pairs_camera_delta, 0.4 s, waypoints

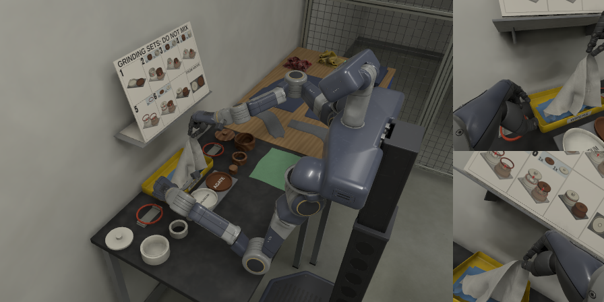R -142 -71 1536, -48 64 60, -79 -61 2, 0, tips 15 38 125, 17 53 126, 7 45 63, -10 43 56, -22 41 51. L -214 140 1440, 5 21 98, 82 54 -16, 23, tips 15 -21 124, 15 -73 126, 7 -44 74, -10 -40 66, -22 -39 59. Base. Camera 1170, 1 -78 -63

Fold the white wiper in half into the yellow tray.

R: position x=+10 y=-13 z=-31 rotation rx=-0.5 ry=-0.2 rz=-1.7 thumb thumb_x=+1 thumb_y=+15 thumb_z=-5 index index_x=+2 index_y=-14 index_z=-5 middle middle_x=+0 middle_y=+0 middle_z=+0 ring ring_x=+0 ring_y=+0 ring_z=+0 little little_x=+0 little_y=+0 little_z=+0 | L: position x=+11 y=+6 z=-21 rotation rx=+4.0 ry=+3.9 rz=-1.1 grip=-1 thumb thumb_x=+0 thumb_y=-1 thumb_z=+0 index index_x=-1 index_y=+0 index_z=+0 middle middle_x=+0 middle_y=+0 middle_z=+0 ring ring_x=+0 ring_y=+0 ring_z=-1 little little_x=+0 little_y=+0 little_z=+0 | base forward=+0 left=+0 turn_left=+0.0
